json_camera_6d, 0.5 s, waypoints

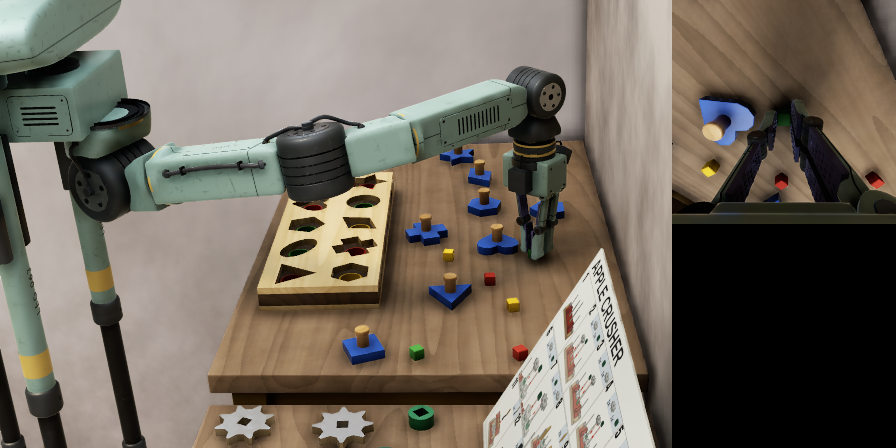R 311 29 1648, 8 91 41, 70 24 -67, 16. Base. Camera 751, -8 -91 -41
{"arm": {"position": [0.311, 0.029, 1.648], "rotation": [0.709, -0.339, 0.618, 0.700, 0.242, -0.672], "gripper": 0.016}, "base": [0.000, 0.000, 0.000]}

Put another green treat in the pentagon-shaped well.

{"arm": {"position": [0.275, -0.036, 1.629], "rotation": [0.713, -0.342, 0.613, 0.697, 0.242, -0.676], "gripper": 0.012}, "base": [0.001, 0.000, 0.000]}
